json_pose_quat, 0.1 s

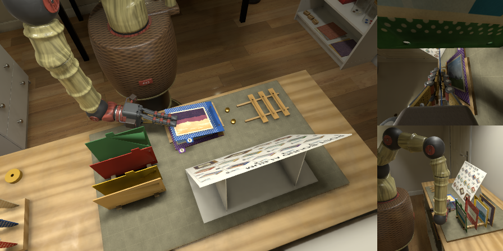R 465 56 83, 39 91 -16, 1 -17 -98, 4. Base. Camera 943 12 831, -51 11 -85, 28 96 -4
{"arm": {"position": [0.465, 0.056, 0.083], "rotation": [0.630, -0.751, 0.124, -0.154], "gripper": 0.004}, "base": [0.000, 0.000, 0.000]}

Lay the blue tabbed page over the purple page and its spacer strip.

{"arm": {"position": [0.465, 0.055, 0.079], "rotation": [0.634, -0.748, 0.125, -0.153], "gripper": 0.000}}
